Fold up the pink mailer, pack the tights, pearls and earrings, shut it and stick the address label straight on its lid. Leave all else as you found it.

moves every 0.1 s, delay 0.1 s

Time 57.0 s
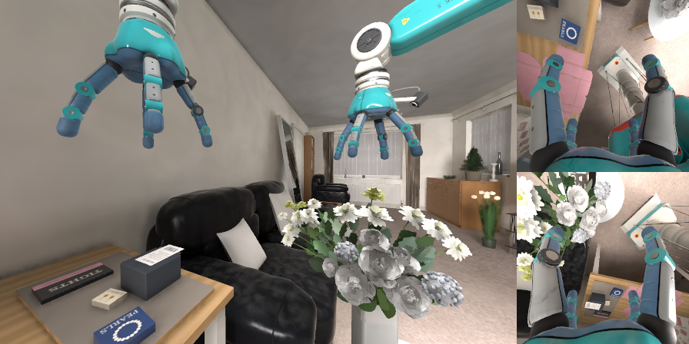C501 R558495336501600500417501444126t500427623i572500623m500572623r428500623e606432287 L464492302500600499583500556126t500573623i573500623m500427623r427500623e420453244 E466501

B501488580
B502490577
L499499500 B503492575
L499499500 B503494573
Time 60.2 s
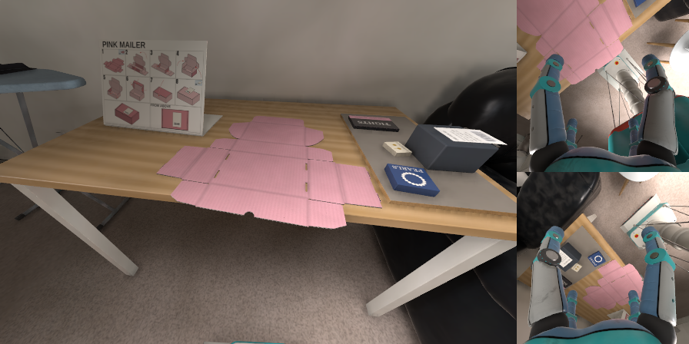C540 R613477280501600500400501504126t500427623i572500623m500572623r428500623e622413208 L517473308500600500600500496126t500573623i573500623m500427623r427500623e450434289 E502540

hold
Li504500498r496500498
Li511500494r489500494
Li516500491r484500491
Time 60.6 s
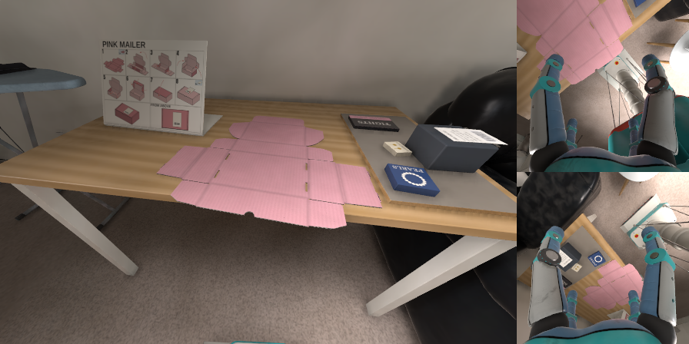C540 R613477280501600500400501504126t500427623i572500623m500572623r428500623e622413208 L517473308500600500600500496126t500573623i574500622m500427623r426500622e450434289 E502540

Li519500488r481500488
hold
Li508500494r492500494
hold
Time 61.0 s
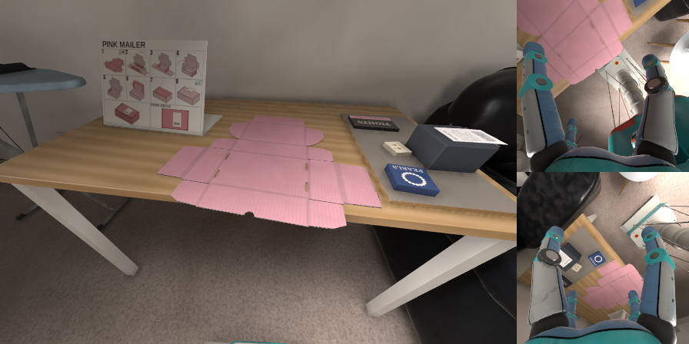C540 R613477280501600500400501504126t500427623i572500623m500572623r428500623e622413208 L517473308500600500600500496126t500573623i594500611m500427623r406500611e450434289 E502540

hold
hold
L501499498499500499500
L503501497497499497500
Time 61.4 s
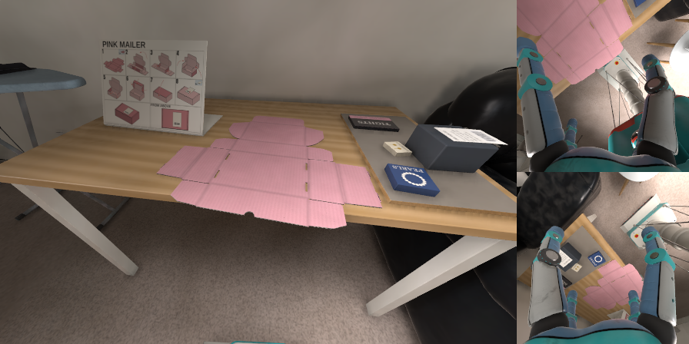C540 R613477280501600500400501504126t500427623i572500623m500572623r428500623e622413208 L517473308500600499600500496126t500573623i596500609m500427623r404500609e450435289 E502540

L507503495494498493500
L511503492490496489500e493506504
L514502489487494486500e491507505
L518501487483493483500e490512507
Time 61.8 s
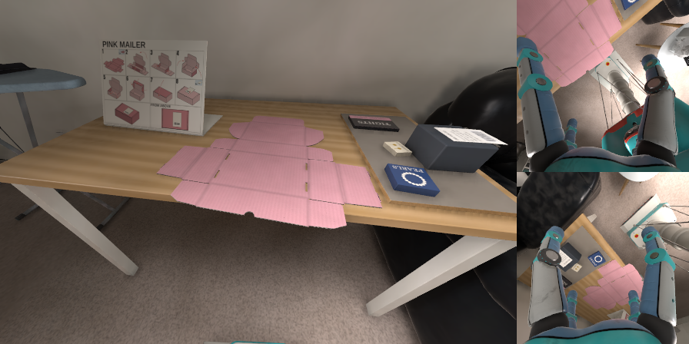C540 R613477280501600500400501504126t500427623i572500623m500572623r428500623e622413208 L521475305512599488599488501126t500573623i596500609m500427623r404500609e447437291 E502540

L521498486479490480500e486516508
L522492487476487478500e485518509
L522485490472484477500e483521509
L522477496468481475500e480522508
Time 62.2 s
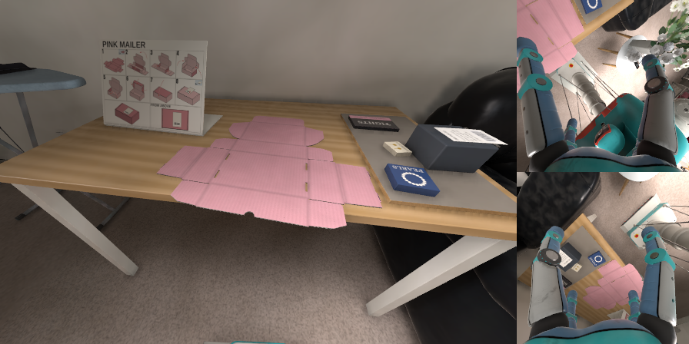C540 R613477280501600500400501504126t500427623i572500623m500572623r428500623e622413208 L531473299544582463590464525126t500573623i596500609m500427623r404500609e441445294 E502540

L520470505464478474500e480524508
L514465516461476475500e478528507
L507462529457473476500e476531506
L499463544453471478500e475531504
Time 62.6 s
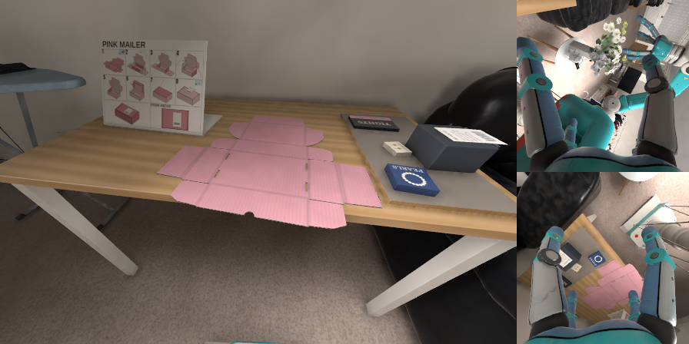C540 R613477280501600500400501504126t500427623i572500623m500572623r428500623e622413208 L540459303581534453558464573126t500573623i596500609m500427623r404500609e432456297 E502540

L489470558451471479500e476530502
L479481571447470481500e475533500
L467494580444470483500e475534498
L456512585441470484500e473535495
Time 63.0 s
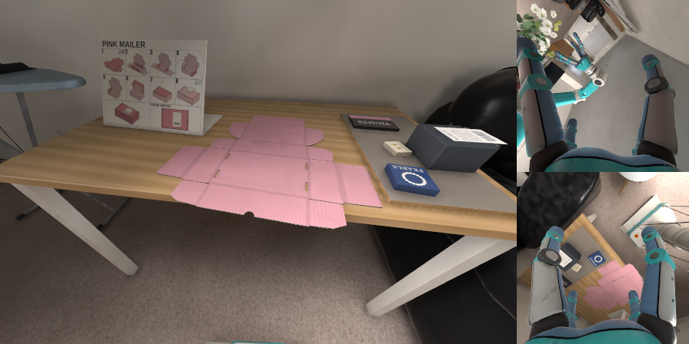C540 R613477280501600500400501504126t500427623i572500623m500572623r428500623e622413208 L534447331598483490514522596126t500573623i596500609m500427623r404500609e421469297 E502540

L449529583439472485500e474531493
L444548576438475485500e476529492
L439562566437476484500
L438573552438478484500
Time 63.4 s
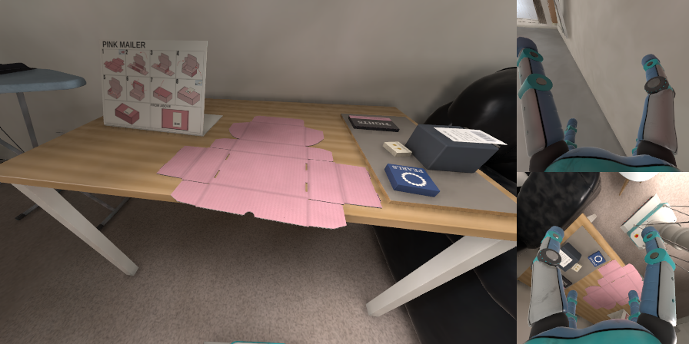C540 R613477280501600500400501504126t500427623i572500623m500572623r428500623e622413208 L511463367585481548497591542126t500573623i596500609m500427623r404500609e410481294 E502540

L438579537439479483500
L443580521442479482500
L449577508445480481500
L454571498450481482500e484516488
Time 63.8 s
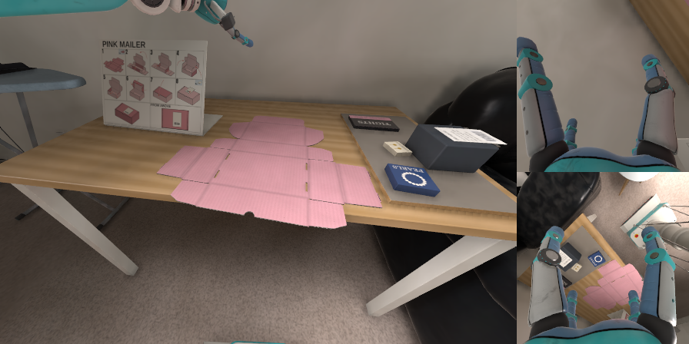C540 R613477280501600500400501504126t500427623i572500623m500572623r428500623e622413208 L485499382565519574523588457126t500573623i596500609m500427623r404500609e402492288 E502540

L460561491456482483500
L468551486462484485500
L475540485468487488500
L481529486475489491500
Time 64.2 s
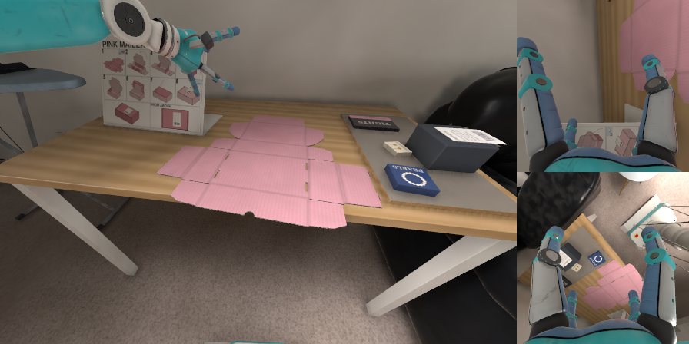C540 R613477280501600500400501504126t500427623i572500623m500572623r428500623e622413208 L469525378555551566554539426126t500573623i596500609m500427623r404500609e396497284 E502540

L486521488482491493500e494502496
L491514491488494495500
L495506495494497498500
hold
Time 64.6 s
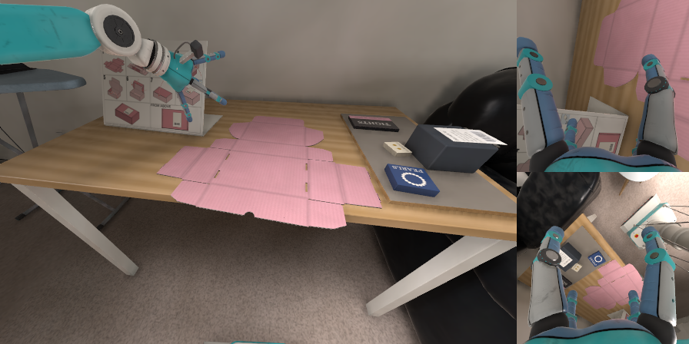C540 R613477280501600500400501504126t500427623i572500623m500572623r428500623e622413208 L463534373553561559566514426126t500573623i596500609m500427623r404500609e394498282 E502540

L500498500500500500500
hold
hold
hold
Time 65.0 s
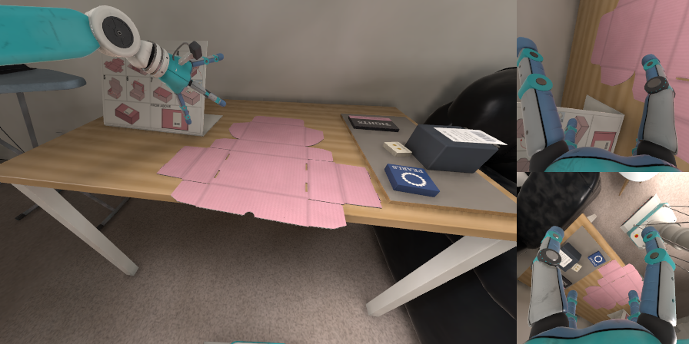C540 R613477280501600500400501504126t500427623i572500623m500572623r428500623e622413208 L463534373553561559566514426126t500573623i596500609m500427623r404500609e394498282 E502540

hold
L500497499
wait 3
Ri501500500r499500500
Ri506500498r494500498
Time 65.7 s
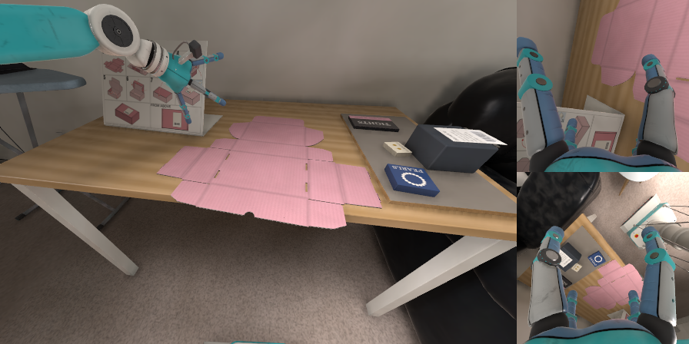C540 R613477280501600500400501504126t500427623i573500623m500572623r427500623e622413208 L463534373553561559566514426126t500573623i596500609m500427623r404500609e394498282 E502540

Ri512500494r488500494
Ri518500489r482500489
Ri516500489r484500489
Ri512500491r488500491
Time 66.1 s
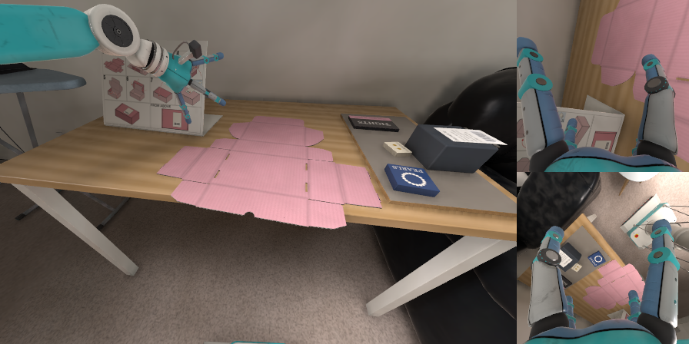C540 R613477280501600500400501504126t500427623i589500614m500572623r411500614e622413208 L463534373553561559566514426126t500573623i596500609m500427623r404500609e394498282 E502540

Ri507500494r493500494
hold
hold
hold
R499500501501499501500
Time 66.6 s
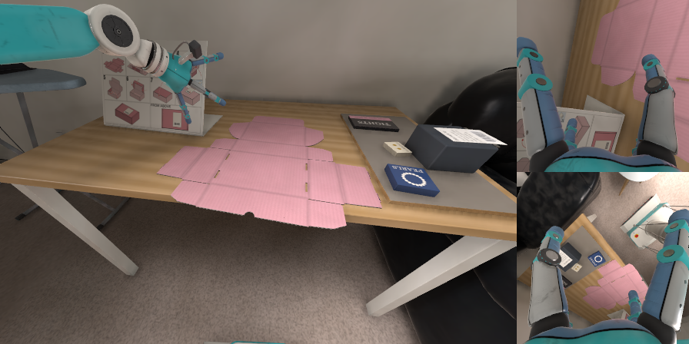C540 R613477280501600500400501504126t500427623i596500609m500572623r404500609e622413208 L463534373553561559566514426126t500573623i596500609m500427623r404500609e394498282 E502540

R497501504503497504500
R494503508505495508500e508508500 L501498499
R492505513508492511500e510511500
R488505517511490514500e514516500
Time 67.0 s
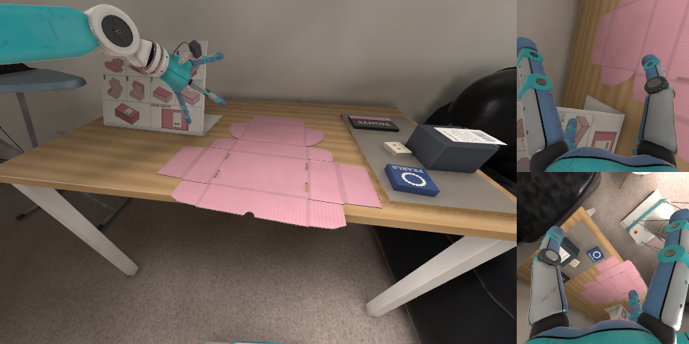C540 R611478282492600505400492498126t500427623i596500608m500572623r404500608e626416208 L463534373553561559566514426126t500573623i596500609m500427623r404500609e394498282 E502540

R485505522515488517500e518521501
R483504527518487519500e520525503
R482501531521487520500e521528505
R480498535525488520500e521533507
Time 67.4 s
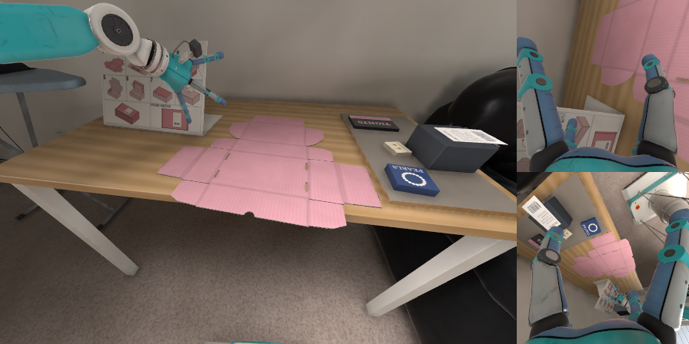C540 R604480293465591523408470476126t500427623i596500608m500572623r404500608e634427209 L463534373553561559566514426126t500573623i596500609m500427623r404500609e394498282 E502540

R480496539528489520500e521537509
R481493541531491520500
R483491544532495520500
R486491546533499518500e514545521
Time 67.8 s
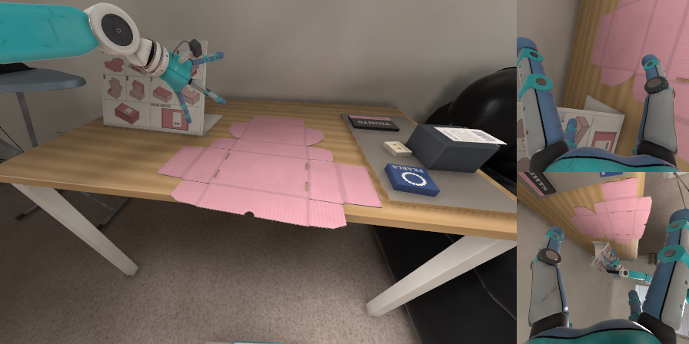C540 R595478311436560549424461448126t500427623i596500608m500572623r404500608e642444215 L463534373553561559566514426126t500573623i596500609m500427623r404500609e394498282 E502540

R488494548532503515500e510546525
R488497548529507512500e505547530
R488503547525511510500e501548530
R487510547521514507500e496547533
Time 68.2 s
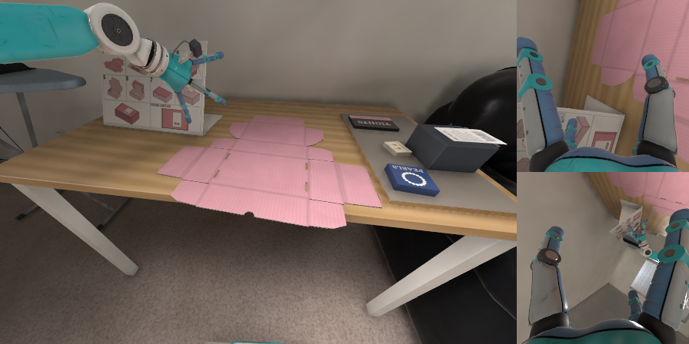C540 R589475332431518570428472436126t500427623i596500608m500572623r404500608e645464227 L463534373553561559566514426126t500573623i596500609m500427623r404500609e394498282 E502540

R483517545515515503500e490547536
R478524542510515499500e485544537
R471530537505515496500e480539538
R465536531500513493500e477534536
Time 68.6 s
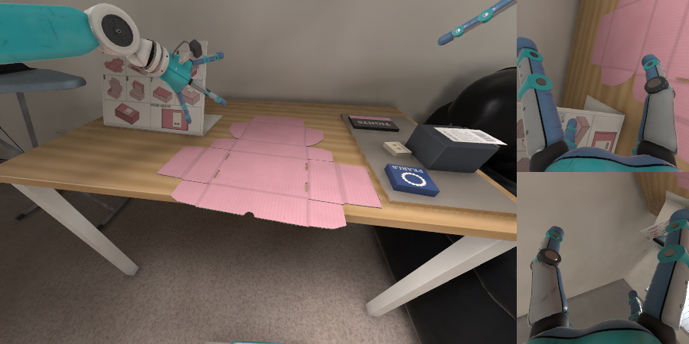C540 R582484352448500585416482448126t500427623i596500608m500572623r404500608e639483243 L463534373553561559566514426126t500573623i596500609m500427623r404500609e394498282 E502540

R462543525495511489500e474529535
R465547518490510487500e474523531
R469549510486508486500e476516527
R473549503484505485500e478512523
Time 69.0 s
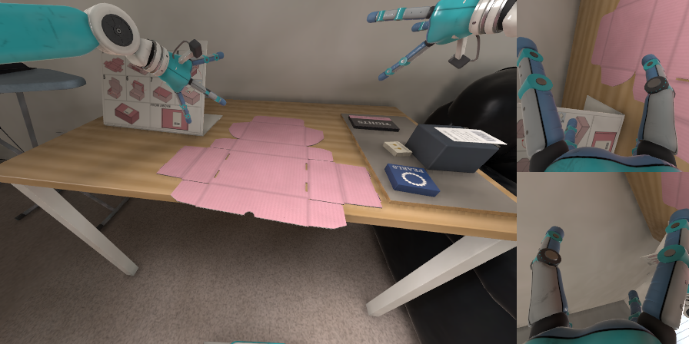C540 R567504362463516591407492464126t500427623i596500608m500572623r404500608e628493257 L463534373553561559566514426126t500573623i596500609m500427623r404500609e394498282 E502540

R475547497483502484500e480509520
R475542492484500484500e481507517
R477535489486498485500e483505515
R481530487487497487500e486504512
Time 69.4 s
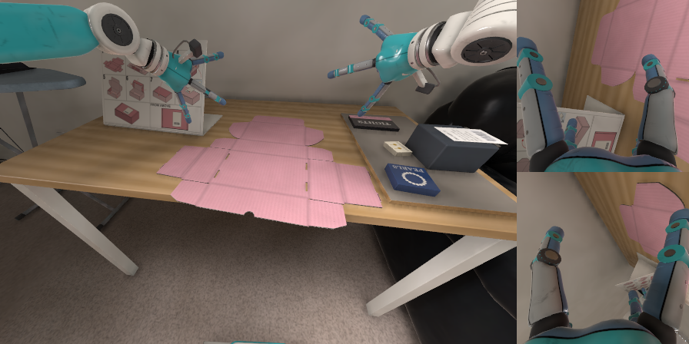C540 R555524361472545585406505466126t500427623i596500608m500572623r404500608e620497264 L463534373553561559566514426126t500573623i596500609m500427623r404500609e394498282 E502540

R485523488489497490500e488503510
R488517490492497492500e491502507
R491510493495497495500
R496504495497499497500
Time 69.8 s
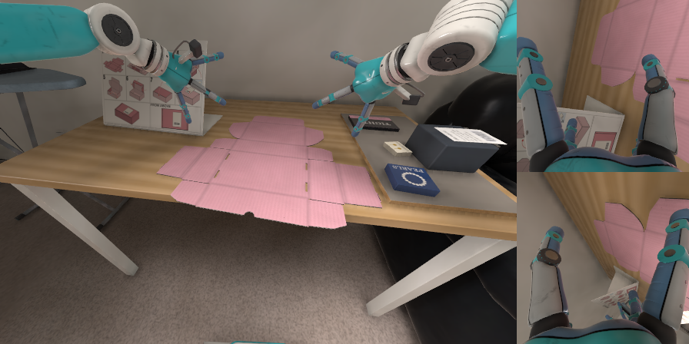C540 R549535356476560576409513461126t500427623i596500608m500572623r404500608e616497267 L463534373553561559566514426126t500573623i596500609m500427623r404500609e394498282 E502540

R499500498499500499500
hold
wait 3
R500498499
R500497498
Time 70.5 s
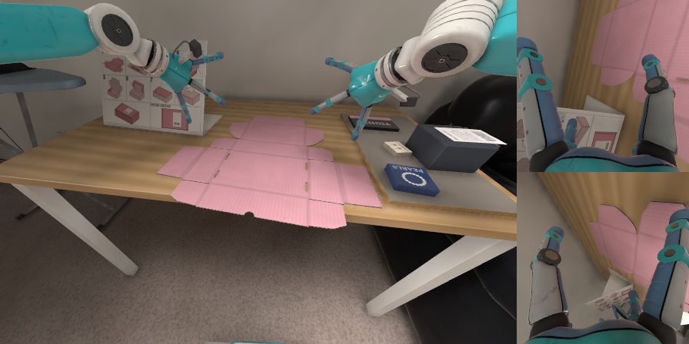C540 R549536356476562575409513460126t500427623i596500608m500572623r404500608e616497268 L463534373553561559566514426126t500573623i596500609m500427623r404500609e394498282 E502540

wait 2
R500498499
hold
R501504503t500507500m500494500 L500505503t500493500m500507500
R503518513t500512500m500488500 L503519512t500488500m500512500
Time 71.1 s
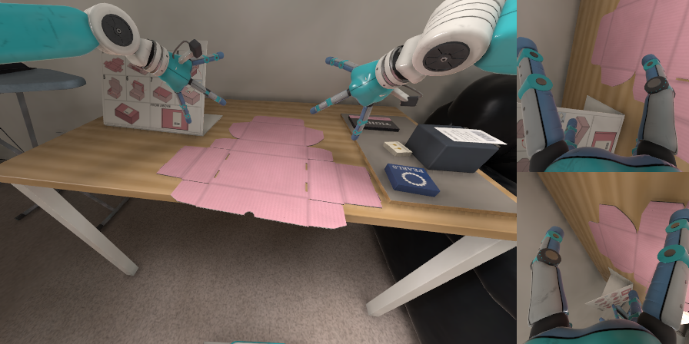C540 R549535356476562575409513460126t500428623i596500608m500572623r404500608e616497268 L463534373553561559566514426126t500572623i596500609m500428623r404500609e395498282 E502540

R504533517t500511500m500489500 L504533516t500489500m500511500
R503541512t500509499m500490499 L503542510t500491500m500511500
R501536503501500500500t500507500m500490500 L500538502500500500500t500494500m500511500
R500518499t500505500m500489500 L500519499t500495500m500511500
